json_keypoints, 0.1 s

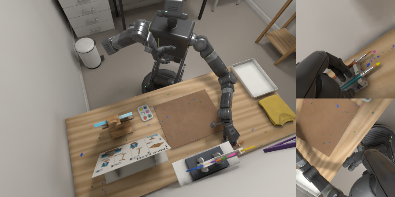R 348 76 439, -47 84 -28, 26 -17 -95, 72, tips 15 3 124, 24 90 126, 6 90 125, -10 41 66, -21 40 59. L 576 598 29, 14 20 -97, -67 -70 -24, 21, tips 15 -29 124, 24 -65 126, 6 -65 125, -10 -41 61, -22 -40 55. Base. Camera 955 176 1145, -40 -16 -90, -35 94 -1
{"right": {"points": [404.6, -24.0, 472.3, 336.0, 84.3, 482.6, 360.3, 68.6, 394.7], "thumb": [15.0, 2.8, 124.4], "index": [24.0, 90.1, 125.9], "middle": [6.2, 90.4, 125.4], "ring": [-9.9, 40.7, 66.0], "little": [-21.2, 39.6, 59.3]}, "left": {"points": [559.1, 574.3, 145.6, 562.3, 583.7, 24.3, 589.8, 612.4, 34.1], "thumb": [15.1, -29.4, 124.5], "index": [24.1, -65.3, 125.9], "middle": [5.7, -65.3, 125.5], "ring": [-9.9, -41.2, 61.3], "little": [-21.6, -39.9, 55.2]}, "base": [0.0, 0.0, 0.000]}

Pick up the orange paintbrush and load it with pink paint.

{"right": {"points": [404.5, -24.0, 472.1, 335.9, 84.3, 482.7, 360.3, 68.7, 394.7], "thumb": [15.1, 2.2, 124.4], "index": [24.0, 90.0, 125.9], "middle": [6.1, 90.6, 125.4], "little": [-20.9, 39.6, 59.4]}, "left": {"points": [559.1, 574.4, 145.6, 562.1, 583.6, 24.2, 590.0, 612.6, 34.2], "thumb": [15.2, -29.0, 124.5], "index": [24.0, -65.6, 125.9], "middle": [5.7, -65.5, 125.5], "ring": [-9.9, -41.1, 62.9], "little": [-21.6, -39.7, 57.8]}, "base": [0.0, 0.1, 0.000]}
